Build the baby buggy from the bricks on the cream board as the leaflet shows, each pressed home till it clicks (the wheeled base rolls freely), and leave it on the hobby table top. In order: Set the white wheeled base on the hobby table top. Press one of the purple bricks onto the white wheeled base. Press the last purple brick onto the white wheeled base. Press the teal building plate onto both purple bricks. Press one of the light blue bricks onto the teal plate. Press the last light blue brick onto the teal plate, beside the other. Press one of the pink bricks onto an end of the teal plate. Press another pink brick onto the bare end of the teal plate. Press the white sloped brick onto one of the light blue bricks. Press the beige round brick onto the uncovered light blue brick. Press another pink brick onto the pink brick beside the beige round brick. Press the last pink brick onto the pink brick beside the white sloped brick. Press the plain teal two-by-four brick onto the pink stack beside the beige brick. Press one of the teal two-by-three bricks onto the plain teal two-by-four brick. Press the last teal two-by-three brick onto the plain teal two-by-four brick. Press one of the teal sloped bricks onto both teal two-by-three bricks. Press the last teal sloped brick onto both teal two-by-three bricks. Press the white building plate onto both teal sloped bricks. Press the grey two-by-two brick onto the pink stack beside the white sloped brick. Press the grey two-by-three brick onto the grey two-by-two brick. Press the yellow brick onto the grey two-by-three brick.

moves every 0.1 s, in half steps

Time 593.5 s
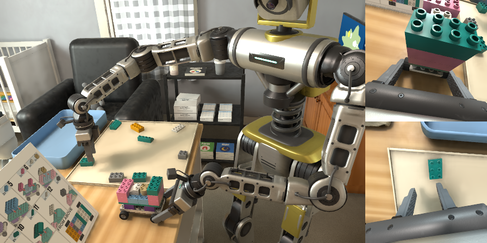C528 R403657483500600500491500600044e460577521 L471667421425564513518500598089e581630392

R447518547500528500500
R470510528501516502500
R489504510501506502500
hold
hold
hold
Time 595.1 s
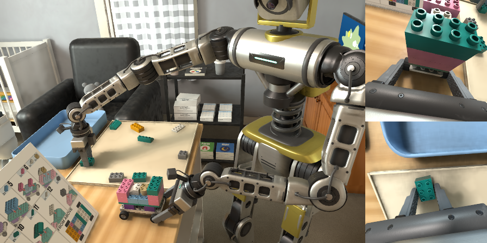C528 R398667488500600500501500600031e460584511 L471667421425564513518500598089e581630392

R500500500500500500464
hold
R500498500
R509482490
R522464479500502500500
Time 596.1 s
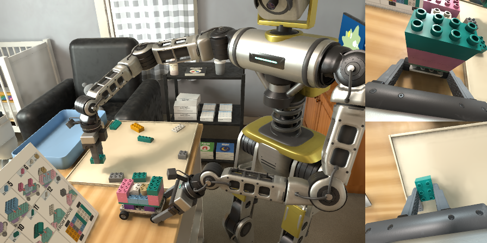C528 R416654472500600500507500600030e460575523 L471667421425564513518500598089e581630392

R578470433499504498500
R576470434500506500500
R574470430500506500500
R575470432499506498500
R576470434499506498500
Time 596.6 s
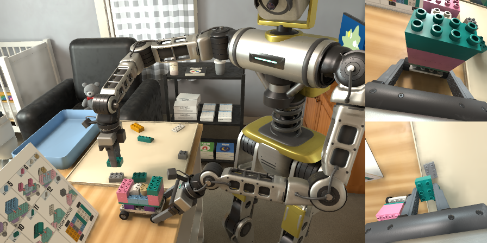C528 R437646454500600500512500599030e459572521 L471667421425564513518500598089e581630392

R576468434
R576470434500504500500e491490459
R576470434500506500500e491486452
R575470432499506498500
R576476434501506497500
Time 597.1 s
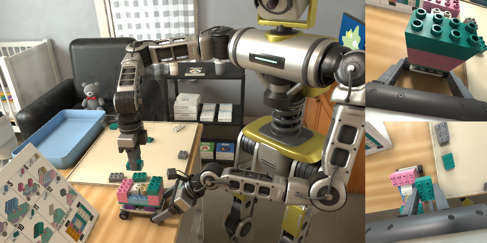C528 R457637437500600500516500599030e457570509 L471667421425564513518500598089e581630392

R574484435499506498500
R566498442500504500500
R553510453500504500500
R531510474
hold
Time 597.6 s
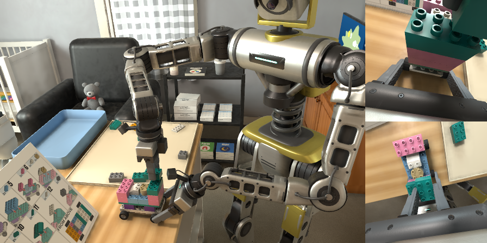C528 R471637425500600500520500598030e458572495 L471667421425564513518500598089e581630392

R500500500
hold
hold
R498506501
R496510501
R496512501
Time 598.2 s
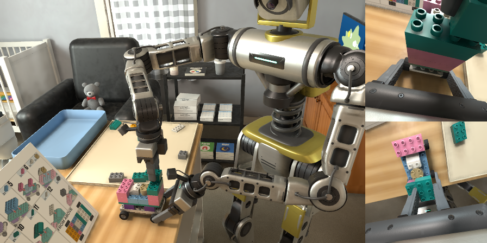C528 R470639425500600500520500598030e458572495 L471667421425564513518500598089e581630392

R498510501
R500510500
R500512500
R498518501
R498526501
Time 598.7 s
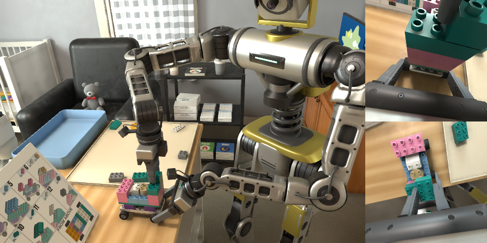C528 R470640425500600500520500598030e458573495 L471667421425564513518500598089e581630392

hold
hold
R498512501
R498502501
R498500501
R498500501500500500514
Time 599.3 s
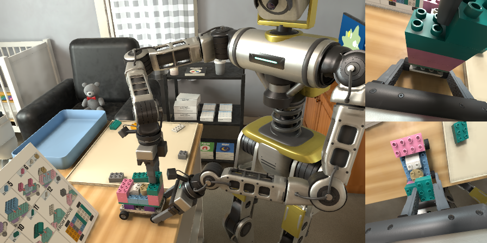C528 R470640425500600500520500598030e458573495 L471667421425564513518500598089e581630392

hold
hold
R500500500
R500496500
R499476503500498500500
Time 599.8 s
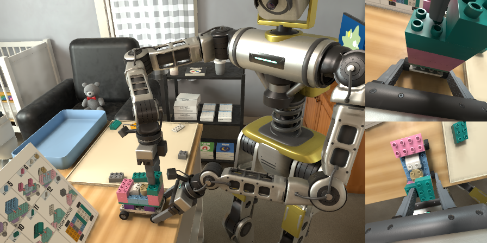C528 R470640426500600500519500598044e458573496 L471667421425564513518500598089e581630392

R495456508500492500500
R484462527500470500500
R472478551500446500518
R466492564500436500500
R464498564500434500500
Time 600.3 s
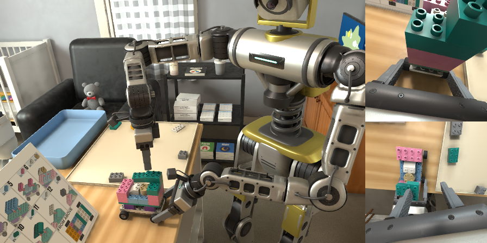C528 R464632437500600500481500598062e457569506 L471667421425564513518500598089e581630392

R465510562502434499500
R467520561502432499500e507496555
R474534550500432500500e508498544
R479542535500434500500
R484552531500434500500
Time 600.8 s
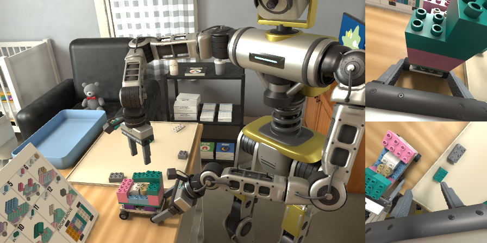C528 R457640450500600500428500569062e459569519 L471667421425564513518500598089e581630392

R482558532500432500500
R481560535500432500500
R480560533500432500500
R482560532500436500500
R483554530500442500500
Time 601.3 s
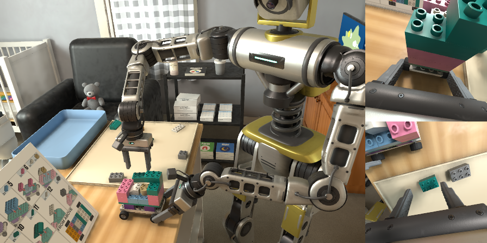C528 R452656459500600500401500516062e460573524 L471667421425564513518500598089e581630392

R490534519500462500500
hold
hold
hold
hold
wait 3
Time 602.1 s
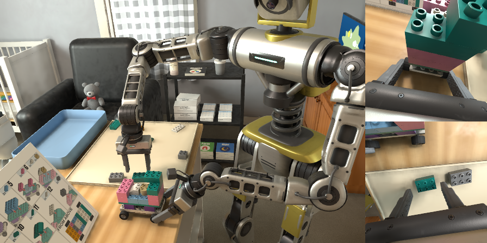C528 R451659460500600500400500504062e461574525 L471667421425564513518500598089e581630392

R499518498
R501536497
R502540499
R500534500
R500520500
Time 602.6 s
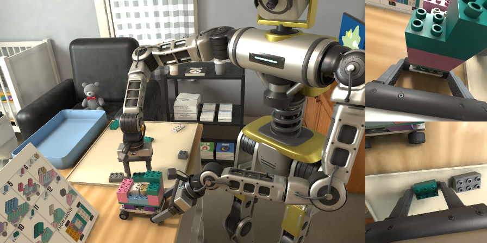C528 R452667460500600500400500504062e461578523 L471667421425564513518500598089e581630392

R500510500
hold
hold
R500500500500500500460
R500500500500500500460
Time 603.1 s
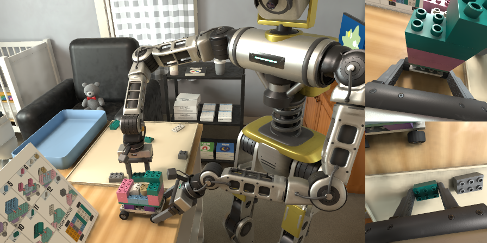C528 R452667460500600500400500504047e461578523 L471667421425564513518500598089e581630392

R500500500500500500460
R500500500500500500490
R499496498500500500490
R503480490500500500490
R505458479500502500500e493478494
R510438469500506500500
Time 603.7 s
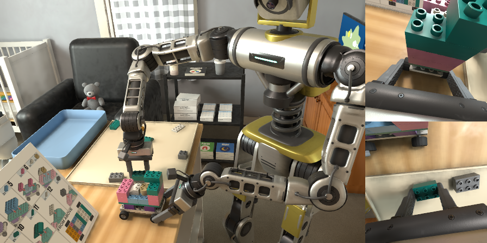C528 R452663458500600500400500505046e460576522 L471667421425564513518500598089e581630392

R515426460500506500500
R518420455500506500500
R518416451500506500500
R517414449502508499500
R519418448501508497500
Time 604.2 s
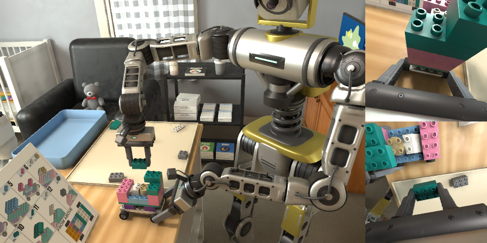C528 R457641446499600500401499511046e458569516 L471667421425564513518500598089e581630392

R522434439499506498500
R525452429500506500500
R529478417500506500500e497490416
R532500412500506500500e502494408
R531512421500506500500e508508416
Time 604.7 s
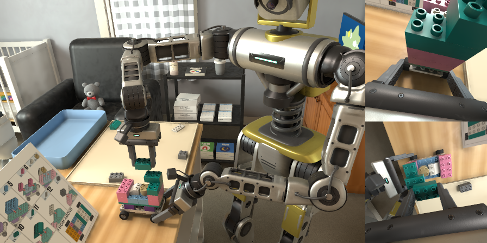C528 R464631426500600501401500517046e457566497 L471667421425564513518500598089e581630392

R523512436e510512435
R514508463498502501500e507506461
hold
hold
hold
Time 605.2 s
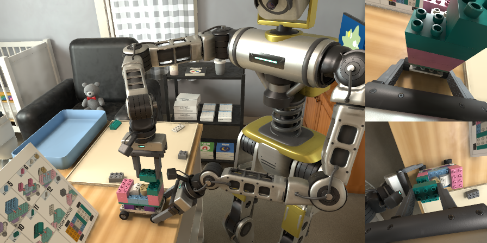C528 R468632417500600500402500519046e458567488 L471667421425564513518500598089e581630392

hold
hold
R499506498
R499512498500502500500
R499522498
R498528501
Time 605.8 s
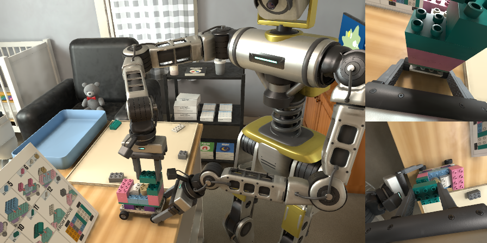C528 R468635417500600500402500520046e459568488 L471667421425564513518500598089e581630392

R498526501
R501518502
R501512502
R500510500
R498510501
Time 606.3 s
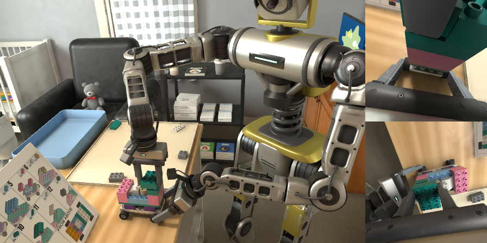C528 R468639417500600500402500520046e459570487 L471667421425564513518500598089e581630392

R499510498
R499518498
R499524498
R499522498
hold
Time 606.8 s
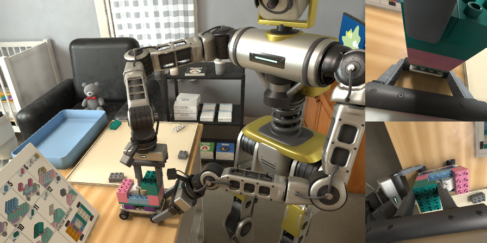C528 R468640418500600500402500520046e459571487 L471667421425564513518500598089e581630392

hold
R499510498
R499502498
R499500498
R499500498500500500514
hold
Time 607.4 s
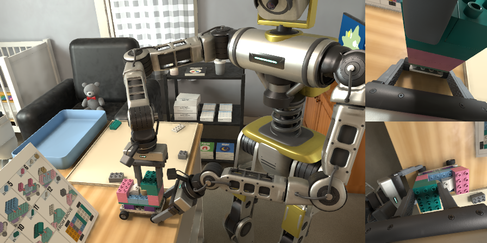C528 R468640417500600500402500519060e459571487 L471667421425564513518500598089e581630392

hold
R498500501
R499496503500500500518
R498476507
R497456516
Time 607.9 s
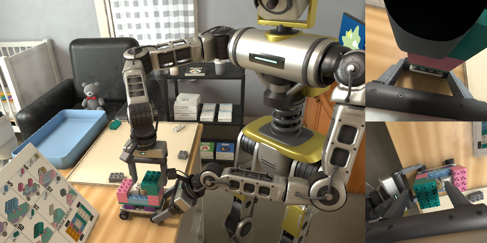C528 R468637418500600500402500519078e459570488 L471667421425564513518500598089e581630392

R491458546500504500500
R487474579
R483496598500504500500
R481514605500506500500
R482526607501506497500
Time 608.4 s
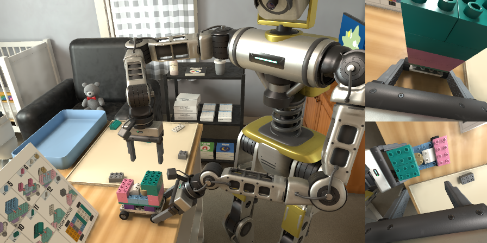C528 R464634441500600500403500524078e457567509 L471667421425564513518500598089e581630392

R482528607502506499500
R484530606500506500500
R483532604500504500500e531496597
R483532604502504499500
R483530604502506499500
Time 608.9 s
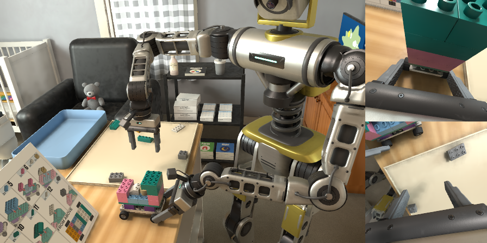C528 R459642469500600500404500528078e464567536 L471667421425564513518500598089e581630392

R484530606500506500500
R481530605500506500500
R481532605
R481532605500504500500
R484530606500506500500
